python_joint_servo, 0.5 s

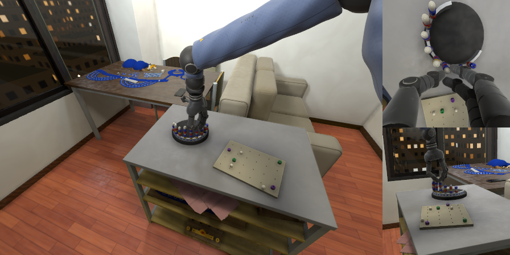R joints 121 9 -125 100 -60 16 -147, 793 33 125, 16 -6 -99, 80 -58 16, 0, tips 0 -13 175, 15 18 179, -15 2 174. Torso joints 555. Base. Camera 143 5 623, 78 7 -62, 9 -100 0
arm.servo_j([2.114, 0.160, -2.180, 1.739, -1.039, 0.278, -2.566])
arm.gripper.move(0.000)
arm.move_thumb(0.000, -0.013, 0.175)
arm.move_index(0.015, 0.018, 0.179)
arm.move_middle(-0.015, 0.002, 0.174)
torso.move(0.555)
base.move(0.000, 0.000, 0.000)

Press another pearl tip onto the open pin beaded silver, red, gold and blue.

arm.servo_j([2.163, 0.200, -2.182, 1.778, -1.051, 0.305, -2.564])
arm.gripper.move(0.016)
arm.move_thumb(0.000, -0.019, 0.176)
arm.move_index(0.015, 0.020, 0.178)
arm.move_middle(-0.015, 0.017, 0.177)
